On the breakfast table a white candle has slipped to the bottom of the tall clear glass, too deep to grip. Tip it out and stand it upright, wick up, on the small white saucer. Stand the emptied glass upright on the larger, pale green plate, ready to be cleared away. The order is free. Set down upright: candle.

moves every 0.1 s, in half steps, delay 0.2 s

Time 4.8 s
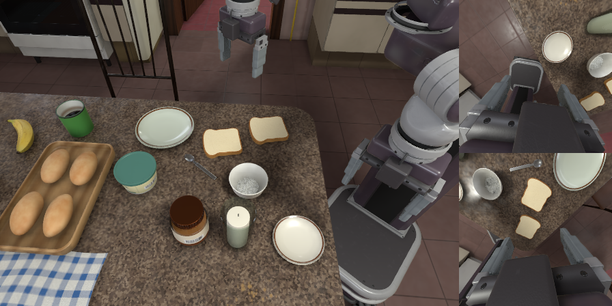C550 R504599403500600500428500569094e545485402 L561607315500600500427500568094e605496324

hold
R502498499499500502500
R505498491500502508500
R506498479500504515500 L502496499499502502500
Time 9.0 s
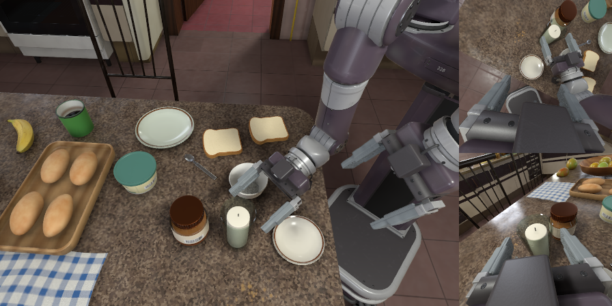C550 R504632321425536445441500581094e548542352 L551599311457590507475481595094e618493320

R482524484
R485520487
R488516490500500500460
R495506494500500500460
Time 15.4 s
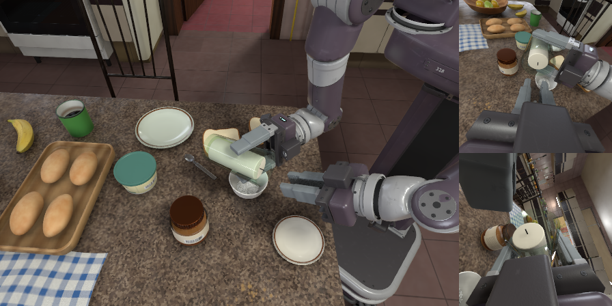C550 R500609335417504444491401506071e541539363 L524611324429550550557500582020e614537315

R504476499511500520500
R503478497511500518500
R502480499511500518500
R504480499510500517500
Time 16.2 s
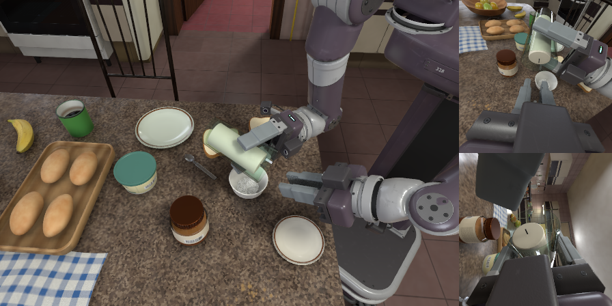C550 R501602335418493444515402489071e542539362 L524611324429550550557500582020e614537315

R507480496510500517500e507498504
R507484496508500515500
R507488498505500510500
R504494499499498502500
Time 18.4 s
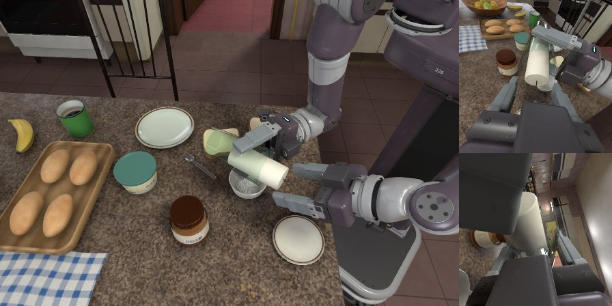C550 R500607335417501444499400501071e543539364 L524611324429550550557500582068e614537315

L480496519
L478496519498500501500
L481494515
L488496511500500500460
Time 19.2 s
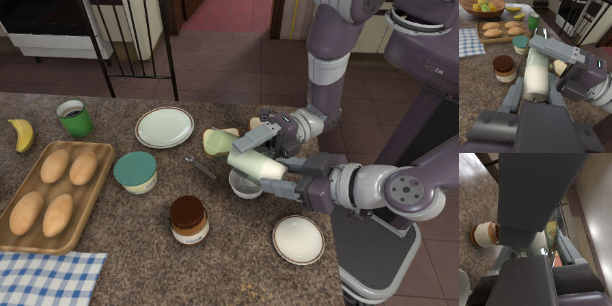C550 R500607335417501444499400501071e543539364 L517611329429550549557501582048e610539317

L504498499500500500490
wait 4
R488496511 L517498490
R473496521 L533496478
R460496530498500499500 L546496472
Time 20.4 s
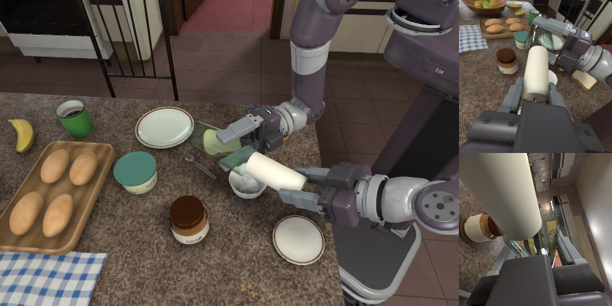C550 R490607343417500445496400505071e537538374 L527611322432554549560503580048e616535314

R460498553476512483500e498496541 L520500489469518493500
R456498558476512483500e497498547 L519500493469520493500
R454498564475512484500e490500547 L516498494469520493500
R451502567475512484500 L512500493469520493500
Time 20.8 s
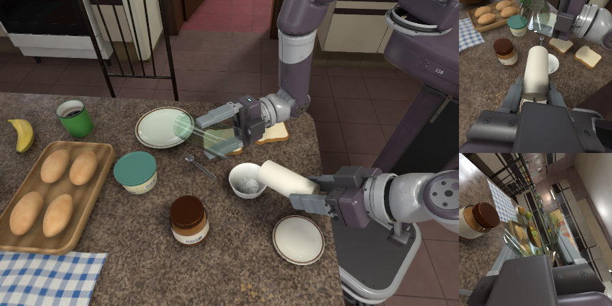C550 R482607352413501451487403521071e535538380 L531613320441567545569513571048e615531314

R451504569476512483500 L510502495469520493500
R450504571476514483500 L509504496469520493500
R452504571476514483500 L511504499469520493500
R455506568475512484500 L511504499469520493500
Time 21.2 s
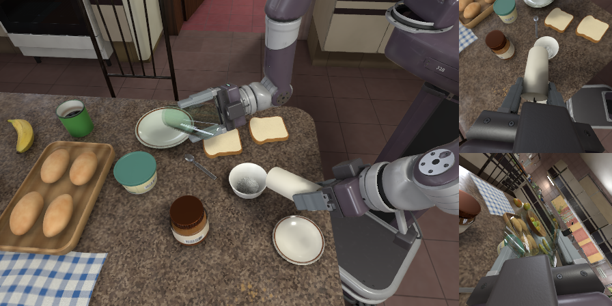C550 R471609367410504458477411540071e532538391 L534614319452580536580523555048e613525316

R458508567475512484500 L507504498471520494500
R456510564476512483500 L505506497471520494500
R459512563476512483500 L506510500471520492500
R461512562475512484500 L504510499469520493500
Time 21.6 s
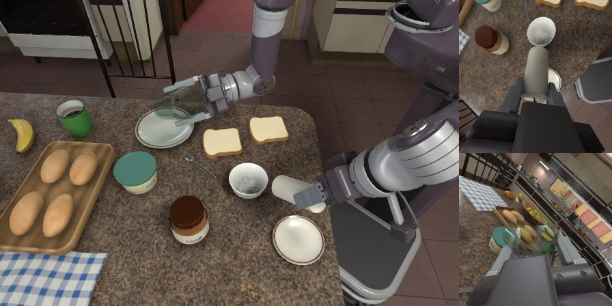C550 R460611381407508464471424558071e530539400 L535616318462590523589528537047e610522320

R465514556475514484500 L504510499469520493500
R469516549476512483500 L504510499469520493500
R471516548476512483500 L504512499469520491500
R477518543476512483500 L504514499469518491500
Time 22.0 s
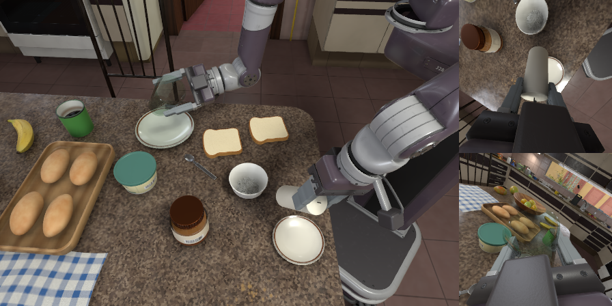C550 R451615394405513471469440573071e528541407 L536620318471595506595528516047e607521324

R479520538476512483500 L504514499469518491500
R482522532475512484500 L503514497469520493500
R486524527475512484500 L503516497471520494500
R489524522476512483500 L505518497471520492500
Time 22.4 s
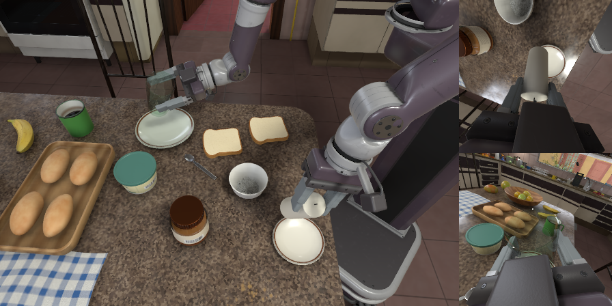C550 R445620403405521475468459586071e527543412 L536624317478597487597522496047e603523330

R492524519476512483500 L503518497469520491500
R496524515474514482500 L503518497467520490500
R499524512475512484500 L503518497469518493500
R500524508477510485500 L503518497473518494500
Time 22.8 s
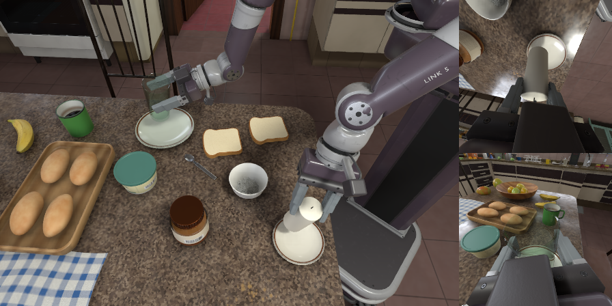C550 R443626407407528479472480594071e526546414 L536628316481593468597512478047e601529335

R503522505481508488500 L503518497477516493500
R503522503488506492500 L505520497483510495500
R504524501493504496500 L504522499490506497500
R502514501497502497500 L504514501
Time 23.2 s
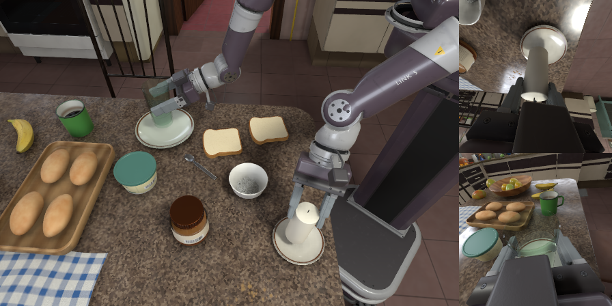C550 R442632409408535480478498598071e525549414 L536633315481586453593501464047e600537340

hold
L504496501499500502500
hold
hold
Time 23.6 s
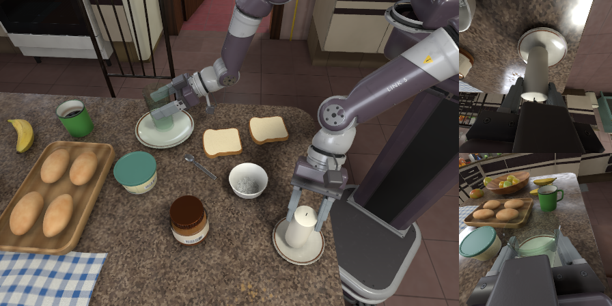C550 R442635409409536481479501598071e525552414 L536636315481585451593500463047e599541341

hold
hold
R504496499 L504494499
hold
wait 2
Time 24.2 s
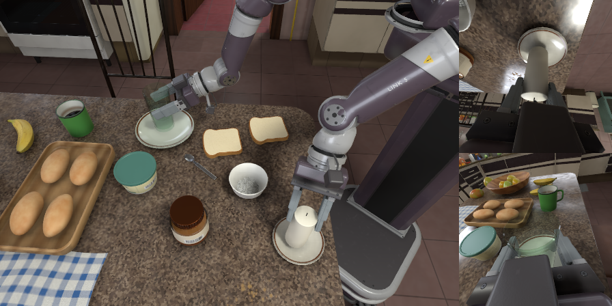C550 R442635409409536480479501598071e525552414 L536636315481585451593500463047e600540341

R502498501 L504498501
R502502501 L504502501
R504506501 L502506501
R504508499 L502508501
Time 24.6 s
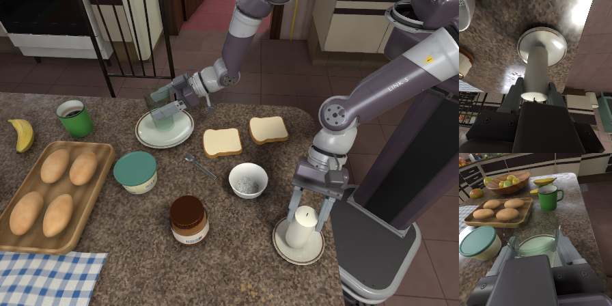C550 R442636409409536480479500598071e525552414 L536636315481585451593500463047e600540341

R504508499 L502506501
R502506501 L504506501
R504506501 L504506501
R504506501 L504508501
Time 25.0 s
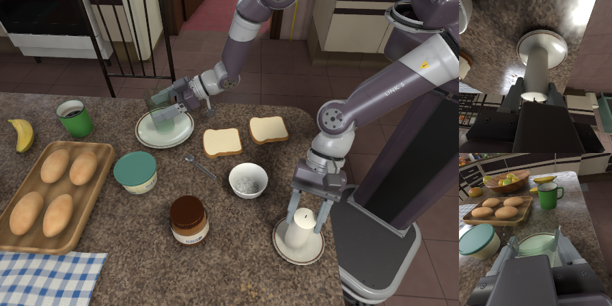C550 R442638409409536480479501598071e525555414 L536638315481585451593500463047e599543341

R504494501 L502498501
R502492499 L504498499
hold
hold
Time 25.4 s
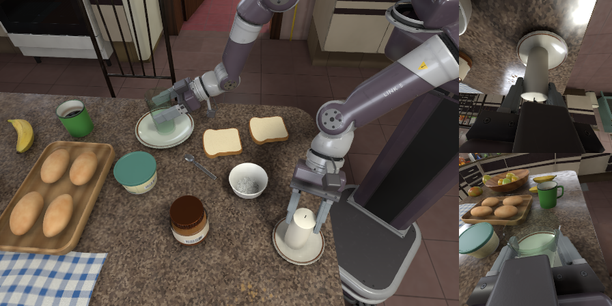C550 R442639409409536481479500598071e526556414 L536639315481585451593500463047e599543341

hold
hold
L504498499498500499540
R502498501 L504498499500500500540
R502502501 L504498501500500500535
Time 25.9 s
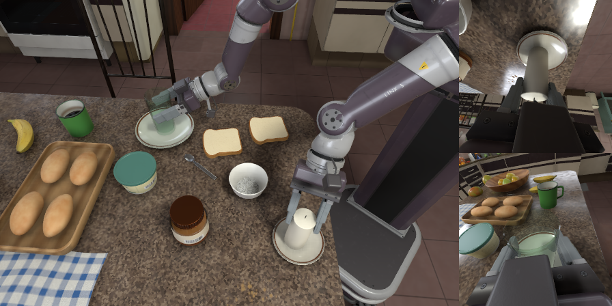C550 R442639409409536480479501598071e525556414 L536639315480585451593500463047e599543341

R504506501
R504508499 L502498501
R504494499 L502498501
hold
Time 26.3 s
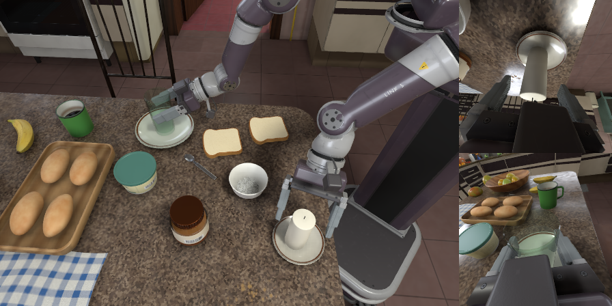C550 R442639409408535481479500598071e526557414 L536639315481585451593500463094e599543341

hold
hold
hold
hold
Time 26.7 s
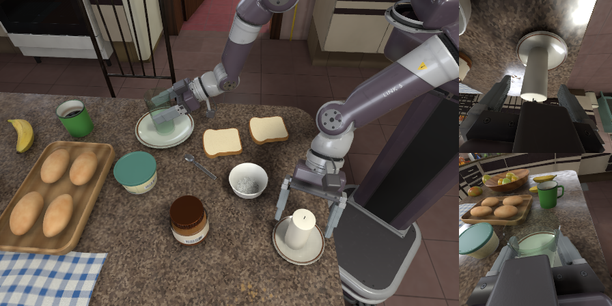C550 R442639409409536480479501598071e525556414 L536639315481585451593499463094e599543341

R502498501500500500522
hold
R504498499
hold
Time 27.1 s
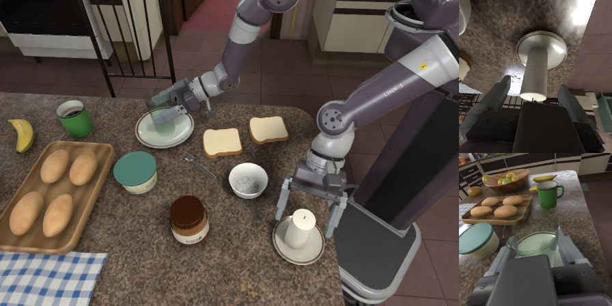C550 R441639409409536480479501598091e525556414 L536639315481585451593499463094e599543341

R506494500 L504494501
R516482503 L505480504
R529466506 L506462508
R547448510 L507444510
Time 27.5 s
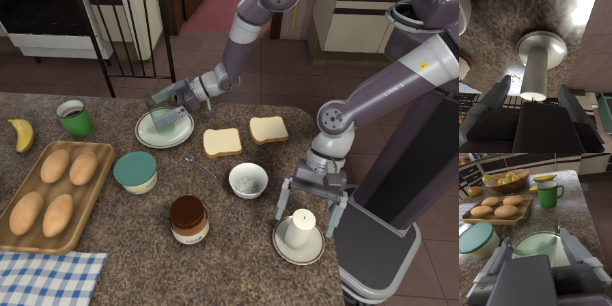C550 R442639409409536480479501598093e526556414 L536638316481585451593499463094e599543341

R557434512 L511434514
R561426512 L509434513
R555432510 L509444511
R543446509 L506456508
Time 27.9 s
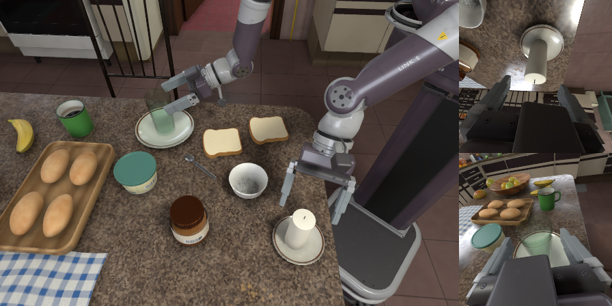C550 R452628411409536481480500598093e527544416 L537627318480585451593500463094e601534342

R527464506 L503472505
R514482502
L502496501
hold
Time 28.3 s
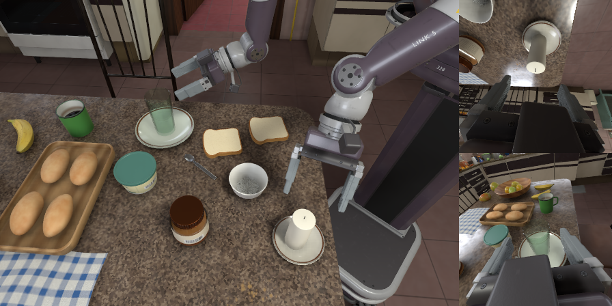C550 R460618413409536481480500598093e530531419 L538619320481585451593500463094e603526343

hold
hold
hold
hold
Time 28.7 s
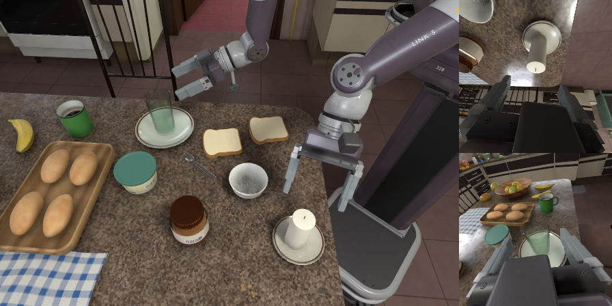C550 R460618413409536481479501598093e530530419 L538619320481585451593499463094e603526343

hold
hold
hold
hold
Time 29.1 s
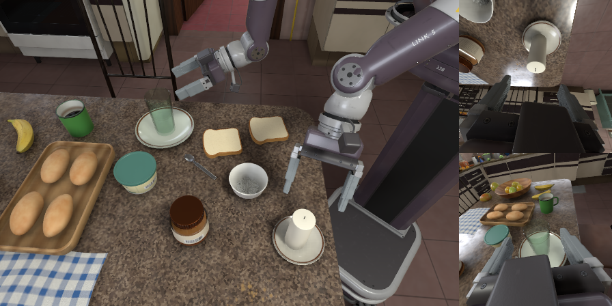C550 R460618413409536481479501598093e530530419 L538619320481585451593499463094e603526343

hold
hold
hold
hold
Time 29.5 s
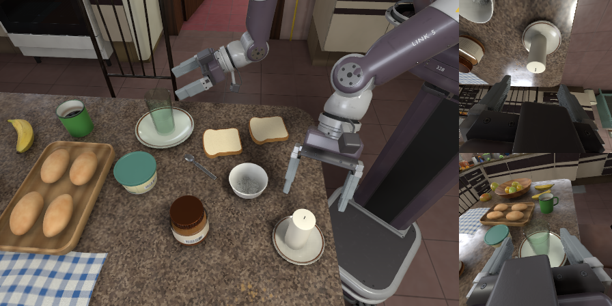C550 R460618413409536481479501598093e530530419 L538619320481585451593499463094e603526343

done
